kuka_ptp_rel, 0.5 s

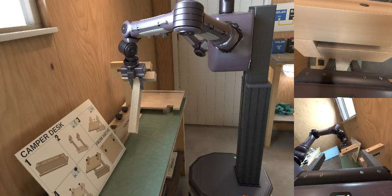R joints 22 52 7 129 -56 29 -85, 419 -92 492, 20 98 -7, 93 -22 -29, 110. L joints 127 55 -127 102 -68 33 -136, 482 241 276, -3 -31 -95, -100 7 1, 37. Torso joints 678. Base. Camera 206 1199 609, 22 -90 -37, -98 -20 -9

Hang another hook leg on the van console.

L: PTP_REL {A1 -4.34, A2 -4.82, A3 -1.18, A4 -26.93, A5 0.51, A6 25.53, A7 -16.41}
L: GRIP(27.3)
